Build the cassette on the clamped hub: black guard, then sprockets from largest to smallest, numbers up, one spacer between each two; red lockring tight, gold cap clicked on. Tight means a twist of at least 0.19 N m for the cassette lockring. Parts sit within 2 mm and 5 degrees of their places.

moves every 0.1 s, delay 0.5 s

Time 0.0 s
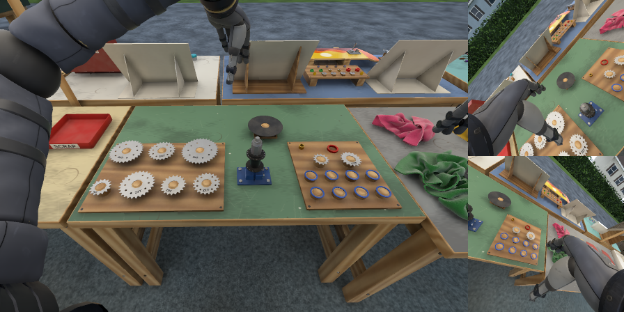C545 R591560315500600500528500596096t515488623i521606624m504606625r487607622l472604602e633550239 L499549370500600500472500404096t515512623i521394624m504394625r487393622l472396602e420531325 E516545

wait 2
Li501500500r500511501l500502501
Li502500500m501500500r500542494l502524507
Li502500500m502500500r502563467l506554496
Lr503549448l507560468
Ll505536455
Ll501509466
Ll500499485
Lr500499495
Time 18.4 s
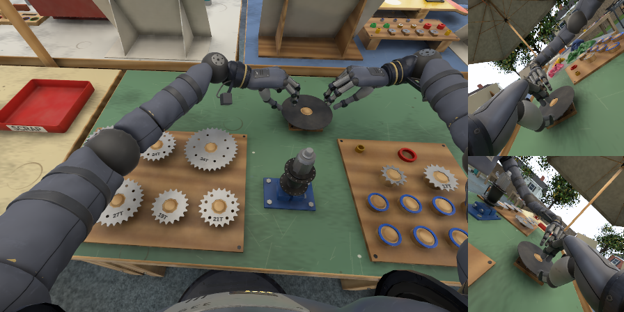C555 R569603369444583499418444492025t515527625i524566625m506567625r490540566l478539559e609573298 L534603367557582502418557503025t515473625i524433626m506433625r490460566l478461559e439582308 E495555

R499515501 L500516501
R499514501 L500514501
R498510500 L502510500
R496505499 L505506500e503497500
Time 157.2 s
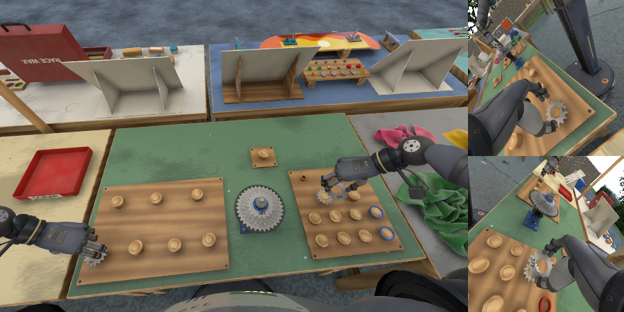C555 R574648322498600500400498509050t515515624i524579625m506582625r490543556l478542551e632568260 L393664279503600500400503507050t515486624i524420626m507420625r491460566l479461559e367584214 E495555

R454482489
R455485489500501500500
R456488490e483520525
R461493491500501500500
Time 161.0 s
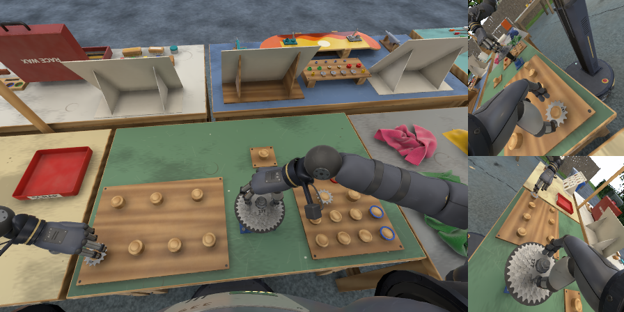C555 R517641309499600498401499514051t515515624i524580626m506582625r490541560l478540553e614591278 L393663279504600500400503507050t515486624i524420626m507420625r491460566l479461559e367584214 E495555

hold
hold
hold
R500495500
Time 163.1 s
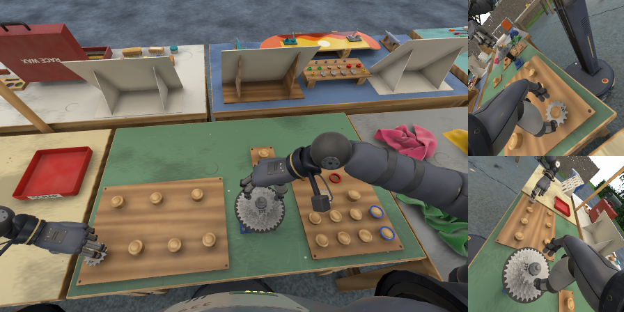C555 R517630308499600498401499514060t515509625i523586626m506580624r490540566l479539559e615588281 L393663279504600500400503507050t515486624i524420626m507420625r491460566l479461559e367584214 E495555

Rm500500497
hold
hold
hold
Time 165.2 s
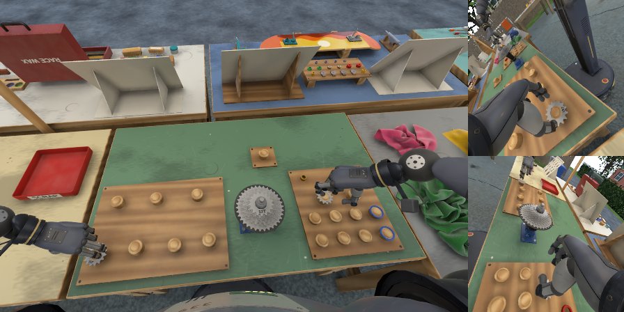C555 R576647312490599486408497540030t516516607i516578608m506544574r490540566l479539560e635558254 L393663279504600500400504507050t515486624i524420626m507420625r491460566l479461559e367584214 E495555

R546520502497506501500
R542519502497506501500
R537518502497505501500
R529517502498503501500
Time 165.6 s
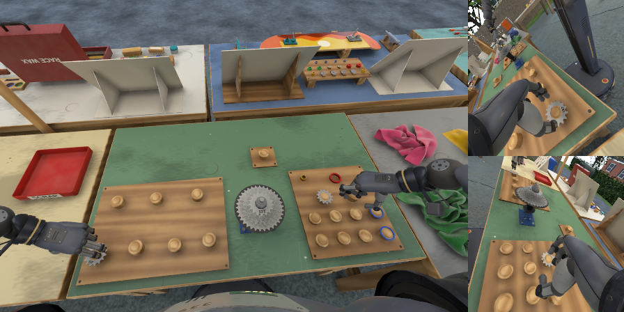C555 R595655313487598484412496547030t516515607i516578608m506544574r490540567l478539560e635559253 L393663279504600500400504507050t515486624i524420626m507420625r491460566l479461559e367584214 E495555

R520516502500502500500e495516508
R511514501
R504511500500500499500
R500506499
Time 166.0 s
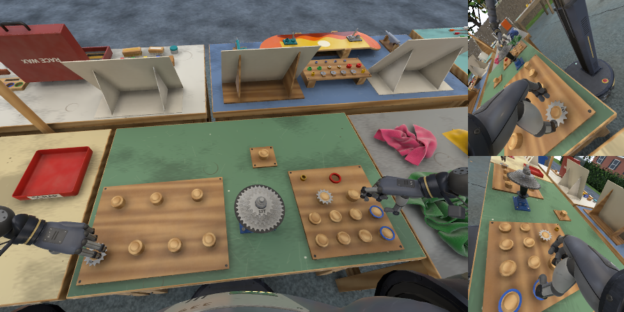C555 R613663314483597481417496555030t516515607i516578608m506544574r490540567l478539560e633567255 L393663279504600500400503507050t515486624i524420626m507420625r491460566l479461559e367584214 E495555

R500502500
hold
hold
R500505501
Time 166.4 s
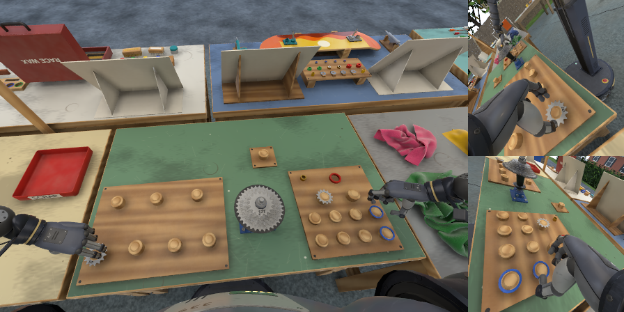C555 R619670314482597481418496557030t516515607i516578608m506544574r490540567l478539560e631573257 L393663279503600500400503507050t515486624i524420626m507420625r491460566l479461559e367584214 E495555

R500510501
R500513501
R501514501
R500511500
R500507500
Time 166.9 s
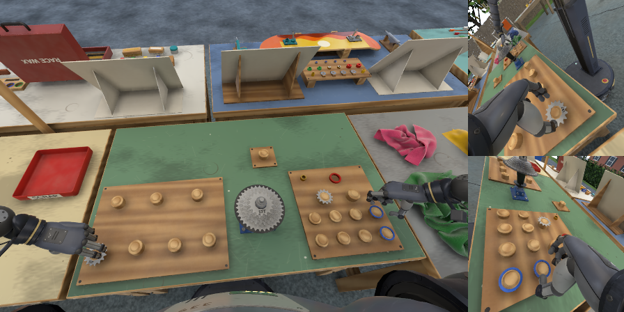C555 R619671314483597481418497557030t516515607i516578608m506544574r490540567l478539560e631574258 L393663279503600500400503507050t515486624i524420626m507420625r491460566l479461559e367584214 E495555

R500504500
hold
hold
Rt501503499i501496500
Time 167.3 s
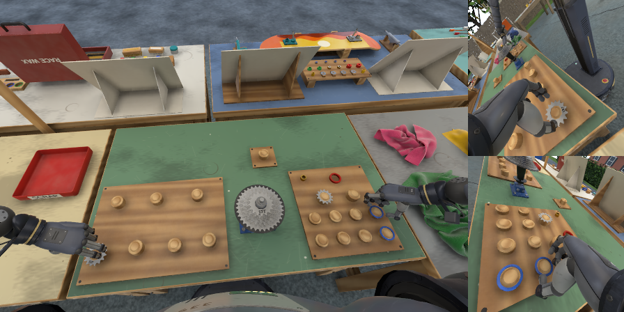C555 R619677314483597481418496557030t516515607i516578608m506544574r490540567l478539560e628579259 L393663279503600500400503507050t515486624i524420626m507420625r491460566l479461559e367584214 E495555

Rt501505499i501495500
Ri501495500
Rt500504500i500496500
Rt499500500i500499500
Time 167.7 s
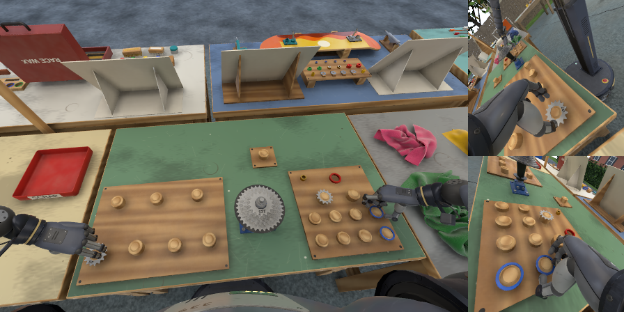C555 R619678315483597481418497557030t516515607i516578608m506544574r490540567l478539560e628580260 L393663279503600500400503507050t515486624i524420626m507420625r491460566l479461559e367584214 E495555

Rt500503500i500496499m500500498r500500498l500500498
Rm500500497r500500497l501500497
Rt501504499m500500497
Ri501496499m500500497r500500497l500501498
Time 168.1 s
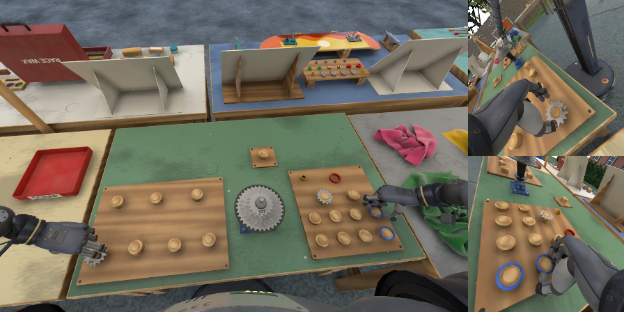C555 R619678315483597481418497557024t516519606i517573608m506544574r490540567l478539560e628580260 L393663279503600500400503507050t515486624i524420626m507420625r491460566l479461559e367584214 E495555

R500500500
Rt500504499i501495499m500500498l500501498
R500499500t500505499i501494498m500500498r499501498
Rt500506499i501493498m500500497l500500498
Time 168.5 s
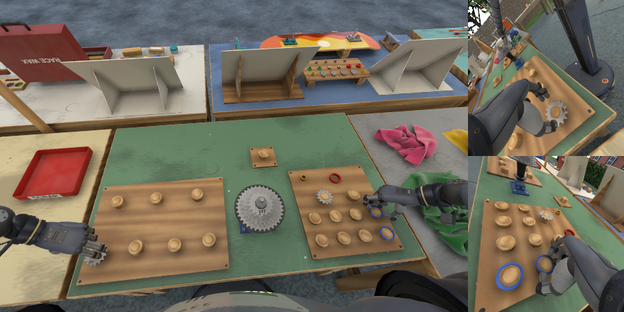C555 R619678315483597481418497557024t516520606i516573608m506544571r491540564l479539557e628580260 L393663279503600500400503507050t515486624i524420626m507420625r491460566l479461559e367584214 E495555

R501498500t500507498i501492497r500501498l500500498
Rt500508498i501491497m500501498r500501498l500501498
R500499500t500506498i501494498m500501497r500501497
Rt500504499i501495499l500501498
hold
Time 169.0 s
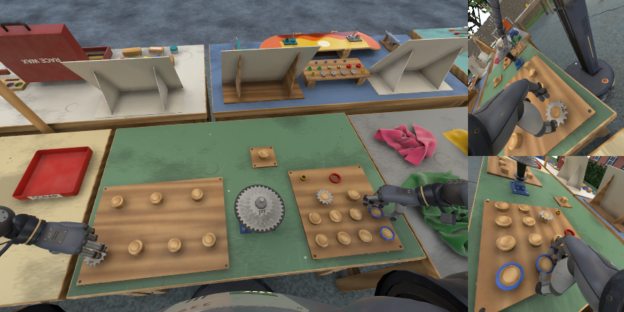C555 R619677315483597481418497557023t517520607i517573608m506544568r490541561l479540555e628580260 L393663279503600500400503507050t515486624i524420626m507420625r491460566l479461559e367584214 E495555

Rl501500500
R500498500
R500492500t500503499i500496498m500500501r500500501
R499485500m500500502l500499501
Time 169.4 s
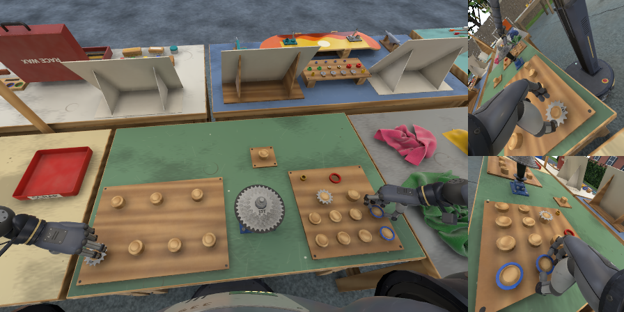C555 R620677315483597481418497557024t517520607i517573608m506545565r490542558l478541553e628580259 L393663279503600500400503507050t515486624i524420626m507420625r491460566l479461559e367584214 E495555

R494475500500498500500i500496499r500500501
R485468499500496500500m500499502r500500501l500499502
R470471499500495500500r500500502
R457477498499493501500
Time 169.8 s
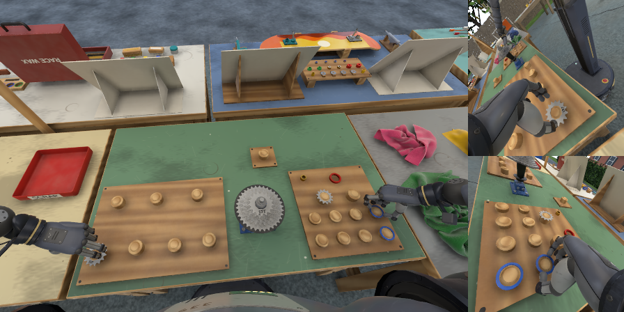C555 R619676315483597481418497557024t517520607i517573608m506545564r490542557l479541552e629578259 L393663279503600500400503507050t515486624i524420626m507420625r491460566l479461559e367584214 E495555

R452480498499493501500m500500501
R452480498500493501500
R452480497500493501500
R452480497500493501500
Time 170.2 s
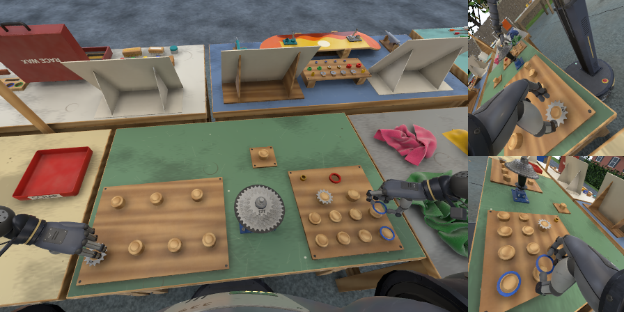C555 R615665314484597480415497553024t517520607i516573608m506544567r490542559l478540554e632568256 L392663279503600500400503507050t515486624i524420626m507420625r491460566l479461559e367584214 E495555

R452480498500493500500
R452481498500493500500
R451481498500493501500e497506510
R452480498500492501500
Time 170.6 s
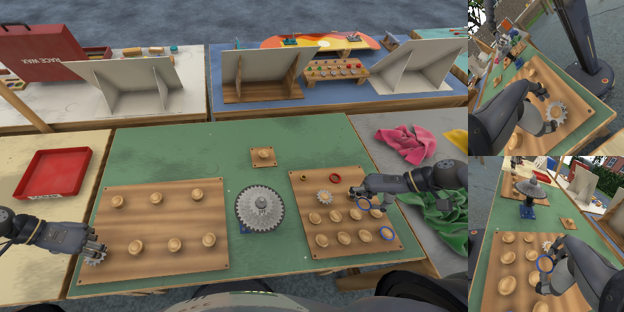C555 R591655313486596478409497542023t517520607i516573608m506544568r490542560l478540554e634563255 L393663279503600500400503507050t515486624i524420626m507420625r491460566l479461559e367584214 E495555

R452480498500492501500
R452481497500493501500
R451482497500493501500
R451483497500493501500
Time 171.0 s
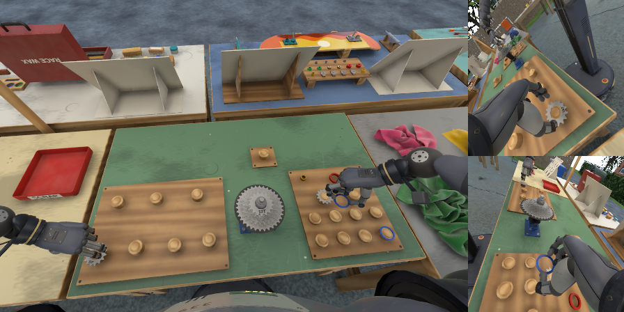C555 R569646312489596476405497532023t517520607i516573608m506544568r490542560l478540554e633565258 L393663279503600500400503507050t515486624i524420626m507420625r491460566l479461559e367584214 E495555

R452486498500494500500
R455490498500494500500
R460495498500494501500
R465500498500495501500
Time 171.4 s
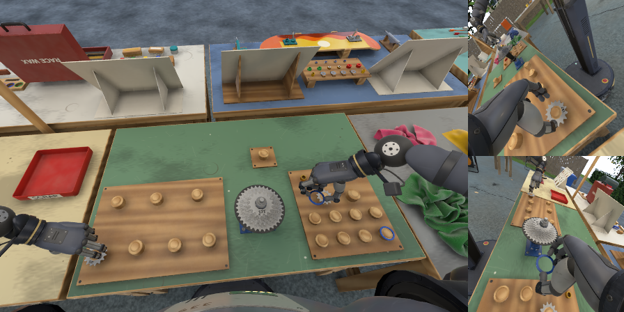C555 R550639311490596475403496522023t517520607i516573608m506544568r490542560l478540554e629572266 L393664279503600500400503507050t515486624i524420626m507420625r491460566l479461559e367584214 E495555

R473504498500497500500e483512518
R480506499
R486509499500499501500
R490512499t499502499i501496498
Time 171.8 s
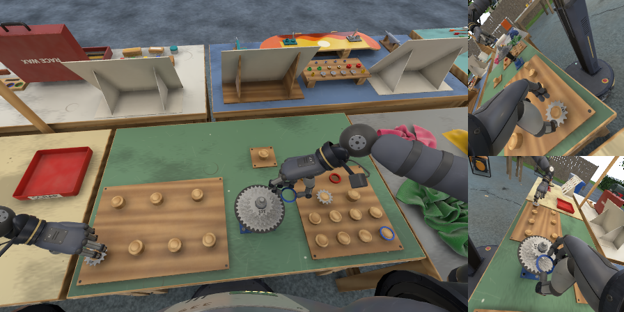C555 R528633309493596474401495511023t517520607i516573608m506544568r490542560l478540554e620582277 L393664279503600500400503507050t515486624i524420626m507420625r491460566l479461559e368584214 E495555

R495513499
R499512500
R500507500
R500502500501500500500
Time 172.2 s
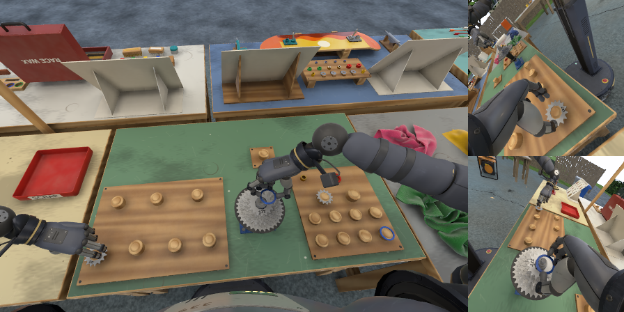C555 R519635309494596474400496508023t517520607i516573608m506544568r490542560l478540554e614588283 L393664279503600500400503507050t515486624i524420626m507420625r491460566l479461559e368584214 E495555

hold
hold
R500500498
R500502498
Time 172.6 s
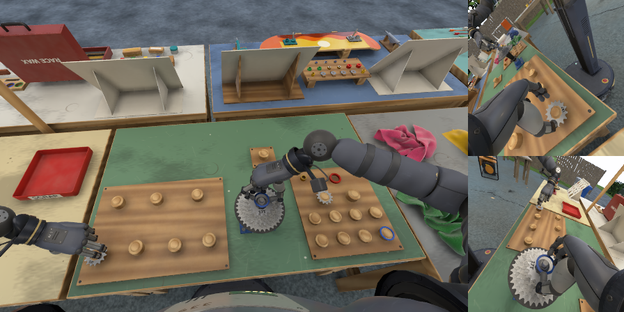C555 R516641309493596474400495507023t516520607i517573608m506544568r490542560l478540554e612590283 L393664279503600500400503507050t515486624i524420626m507420625r491460566l479461559e367584214 E495555

R500503499
R500504500
R500505500
R500505500 L500501500
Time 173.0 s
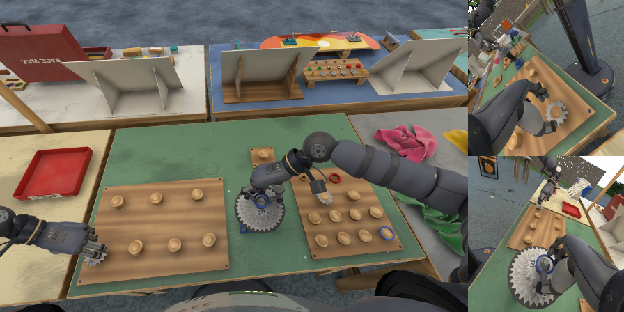C555 R517641309493596475400495507023t516520607i517573608m506544568r490542560l478540554e612590283 L393664279504600500400503507050t515486624i524420626m507420625r491460566l479461559e368584214 E495555

R501504500 L500505500
R501503500 L500510500
R500503500 L500513500
L499513501
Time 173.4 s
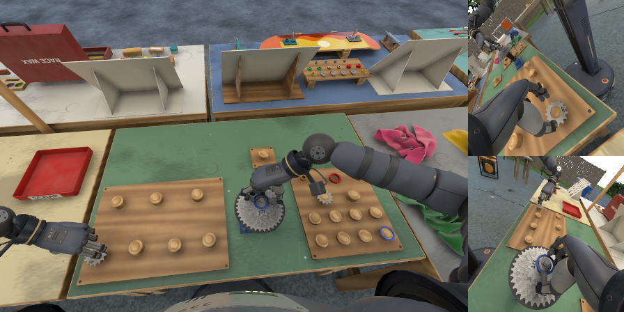C555 R516642308493596474400495507023t516520607i517573608m506544568r490542560l478540554e612591283 L393664279504600500400503507050t515486624i524420626m507420625r491460566l479461559e367584214 E495555

R500502500 L499511500
R500502500 L500507500
L500504500
hold
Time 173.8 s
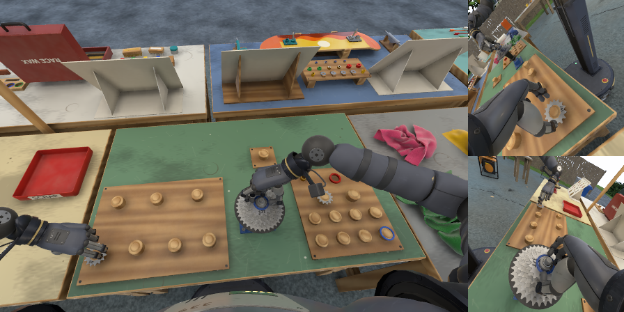C555 R517644308493596474400495507023t516520607i517573608m506544568r490542560l478540554e612591282 L393667279504600500400504507050t515486624i524420626m507420625r491460566l479461559e369586215 E495555

Lt499500501
R500500500
Ri500497499 Li500504500m500504500
Rt500501500i500499500 Li500508500m500508500
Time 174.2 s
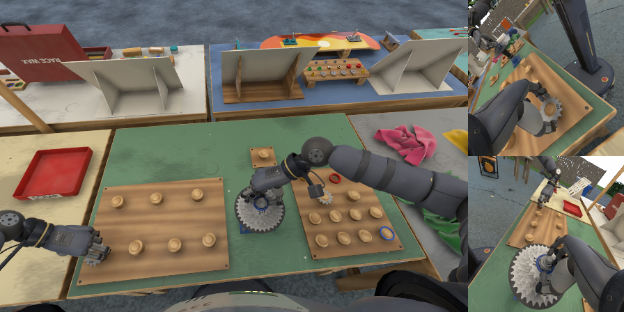C555 R517645308493596475400495507023t516520607i517573608m506544568r490542560l478540554e612591282 L392671279504600500400504507051t515486624i524420626m507420625r491460566l479461559e370589216 E495555

Rt500499500i500501500 Lt500492499i500503499m500503499r500500499
Rt499498500i500502500 Lt501490499r500500497l500500498
Rt499496500i500504500 Lt501489499i500499500m500503499
Rt500496501i500504500m500500503r500500502l500500502 Lt501491499i500502500m499505499r500500497l500500498
Ri499503500m500500505 Lt500493499m499506499r499499498l500500498
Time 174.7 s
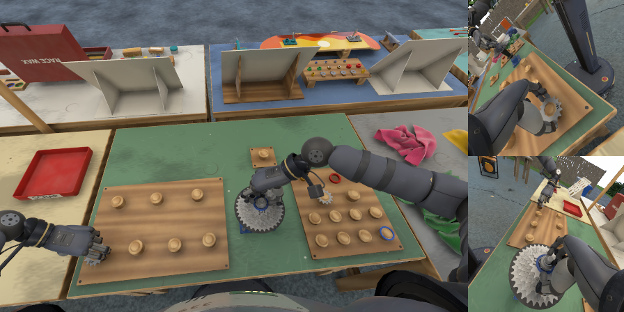C555 R516645308493596475400495507024t516520607i517574608m506544568r490542560l478540554e612591282 L392671279504600500400504507049t515488625i524425626m507422626r491460566l479461559e369589216 E495555

Rt500499500m500500505r500500502l500500503 Lt500492499l500499498
Rr500500502 Lt500492499i500503500r500499498
Rm500500502r500500502 Lt501492499i500503500m500505499r500499498l500499498
R499499500l501500501
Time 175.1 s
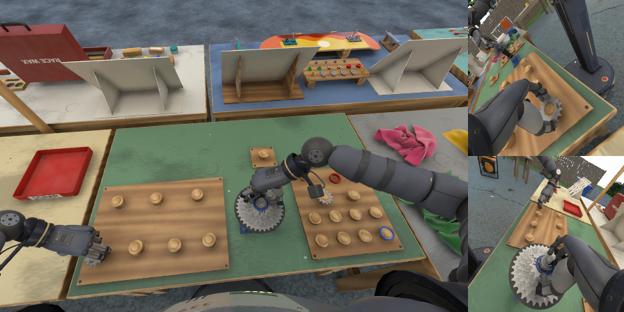C555 R517645308493596475400495507030t516516607i517578608m506544570r490542561l478540556e612591282 L392671280503600500400503507047t515484624i524423625m506420625r491460563l479461557e370589216 E495555

R499493500r500499501 Lt501490499i499504500m500507499r500499498
R500486500r500499501 L500501499
R500478500r500499501l500499501 Lt501488498i499506499m500508498r500499498l501500498
R500472500r500499501 L500501500
R500474500 L499500500t501486498i500506499m500509498r500500498l500499498
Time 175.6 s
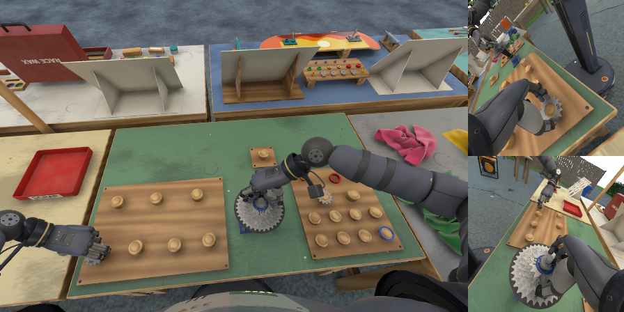C555 R517645308493596475400495507030t516516607i516578608m506543573r490542564l478540558e612591282 L392671280503600500400503507043t515481624i524424625m506421625r490459560l478459554e369589216 E495555

R500481500
R499490500
L500500500
hold
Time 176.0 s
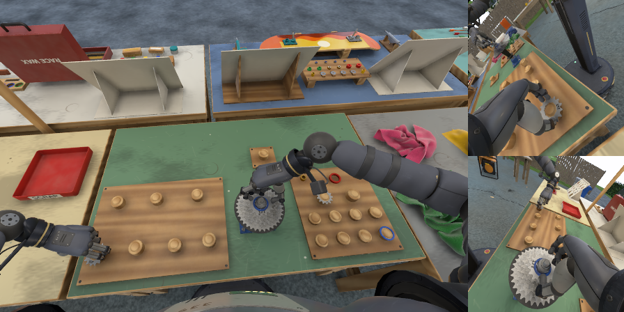C555 R516637308493597475400495507031t516516607i516578608m506544574r490541565l479539559e613588283 L392671279503600500400503507043t515481624i523424625m506422626r490457558l479459553e369589216 E495555

hold
R511500499500501500500 L500493500t501486497i499506499r499499499
R523500497 L502484500500499500500
R536502495500502500500 L511477502
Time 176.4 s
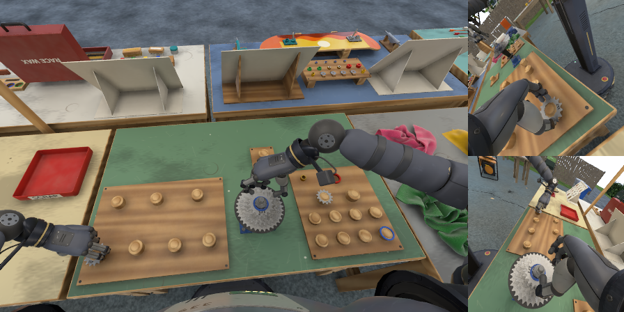C555 R516630308493596475400495507031t516516607i516578608m506544574r490540566l479539559e614586284 L392670279503600500400503507042t515481624i524425625m506422626r490458557l478458551e369588216 E495555

R545504494 L522474504500498500500
R549507494499502500500 L534476507500496500500e498495499
R550510494499503499500 L543482509499496500500e501504503
R549514495500503499500 L547484512500496500500e502509507
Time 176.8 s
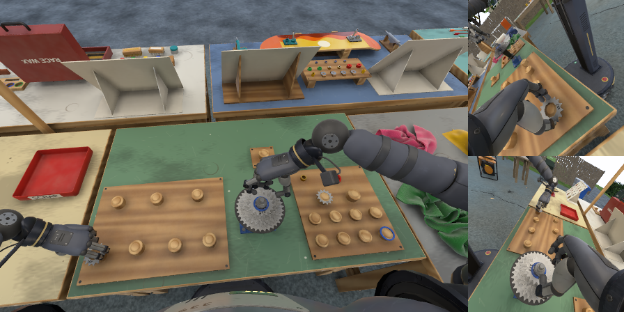C555 R522630308493596475400495508031t516516607i516578608m506544574r490540566l479539559e618584280 L393667279503600500400503507042t515481624i524425625m506422626r490457556l478458551e369586215 E495555

R548517495500502500500 L548484512500496500500e503512509
R548519494500502500500 L548485511500496500500e506516512
R548520494500502499500 L548485511500496500500e509521514
R548521494500502499500 L548484511500496499500
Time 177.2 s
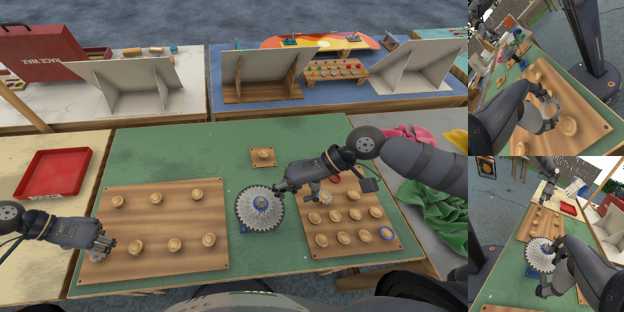C555 R542633305492596474401495512031t516516607i516578608m506544574r490540566l479539559e628573267 L406657283503600500400503502042t515481624i524425625m506422626r489457556l478458551e367583215 E495555

R547520495500502500500 L547484511500496499500
R547520495500502500500 L547484511500496500500
R547520494500502499500 L548484511501496500500
R548520494500502499500 L548484511501496500500
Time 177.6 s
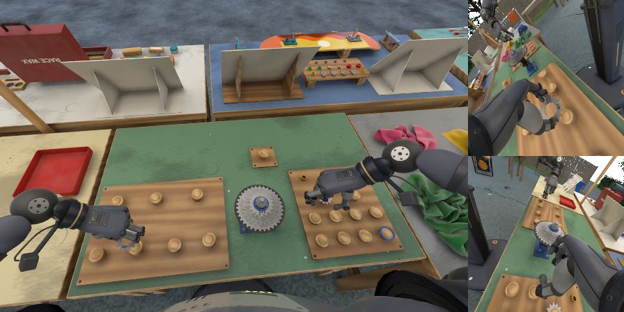C555 R564641303492596475401496516031t516516607i516578608m506544574r490540566l479539559e633562257 L428650288502600500400502496042t515481624i524425625m506422626r489457556l478458551e370591221 E495555

R548520494500502499500 L547484510500496500500
R547521494500502500500 L547484510500496500500
R546520494500502500500 L548485511500496499500
R543519495500502499500 L548485511500496499500
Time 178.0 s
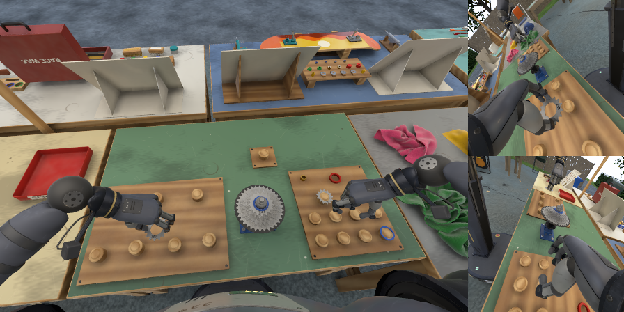C555 R588651300491597475402496520031t516516607i516578608m506544574r490540566l479539559e635557253 L452642293502600500401502490042t515481624i524425625m506422626r489457556l478458551e377603231 E495555

R538518495500502499500 L548485511500496500500
R530517496 L548487511500496500500
R521516497 L548489511500496500500
R511514499 L547493511500496500500
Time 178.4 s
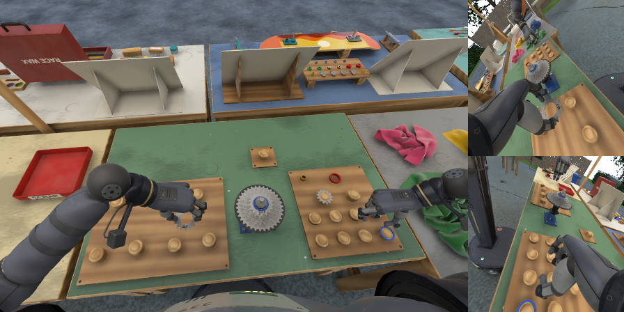C555 R606659298490597476403496523031t516516607i516578608m506544574r490540566l479539559e634559253 L471636298502600500401502484042t515481624i524425625m506422626r489457556l478458551e392615246 E495555

R504512500 L544496510500497500500
L539498508501497500500
R500501499 L533499507501497499500
L526500506
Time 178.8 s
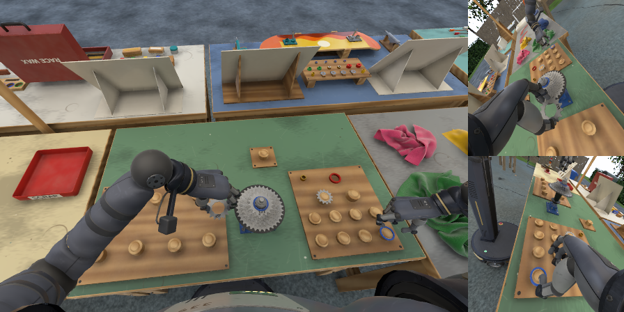C555 R620667296490597476403496525031t516516607i516578608m506544574r490540566l479539559e633566254 L492631303501600500402501478042t515481624i524425625m506422626r489457556l478458551e411622261 E495555

R499500500500501500500 L520502504500499500500
L512507502500499500500
L505512501
L501514500
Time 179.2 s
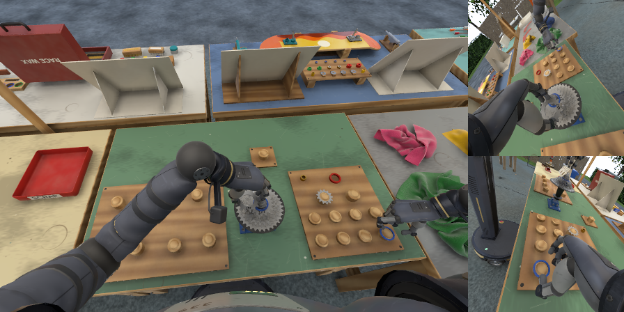C555 R621670296490597476403496524031t516516607i516578608m506544574r490540566l479539559e632569255 L510630307501600500404501473042t515481624i524425625m506422626r489457556l478458551e428623268 E495555

L499511500
L499506500
L500502500
hold
